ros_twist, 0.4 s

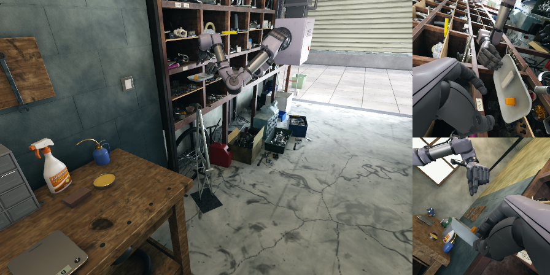R 579 75 356, 11 79 -60, -2 61 79, 0, tips 15 42 124, 21 54 126, 5 55 125, -11 55 122, -29 50 110. L 531 277 474, 63 -5 -77, -9 99 -14, 22, tips 15 -21 124, 23 -73 125, 5 -43 74, -11 -40 66, -27 -38 59. Base. Camera -344 1553 709, 49 -74 -47, -84 -54 -3

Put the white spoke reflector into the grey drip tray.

right_twist: {linear: {x: 0.000, y: 0.000, z: 0.000}, angular: {x: 0.00, y: 0.00, z: 0.00}}
right_gripper: {position: 0.000}
right_thumb: {thumb_x: 0.000, thumb_y: 0.000, thumb_z: 0.000}
right_index: {index_x: 0.000, index_y: 0.000, index_z: 0.000}
right_middle: {middle_x: 0.000, middle_y: 0.000, middle_z: 0.000}
right_ring: {ring_x: 0.000, ring_y: 0.000, ring_z: 0.000}
right_little: {little_x: 0.000, little_y: 0.000, little_z: 0.000}
left_twist: {linear: {x: 0.000, y: 0.000, z: 0.000}, angular: {x: 0.00, y: 0.00, z: 0.00}}
left_gripper: {position: 0.022}
left_thumb: {thumb_x: 0.000, thumb_y: 0.000, thumb_z: 0.000}
left_index: {index_x: 0.000, index_y: 0.000, index_z: 0.000}
left_middle: {middle_x: 0.000, middle_y: 0.000, middle_z: 0.000}
left_ring: {ring_x: 0.000, ring_y: 0.000, ring_z: 0.000}
left_little: {little_x: 0.000, little_y: 0.000, little_z: 0.000}
cmd_vel: {linear: {x: 0.094, y: 0.184}, angular: {z: 0.397}}
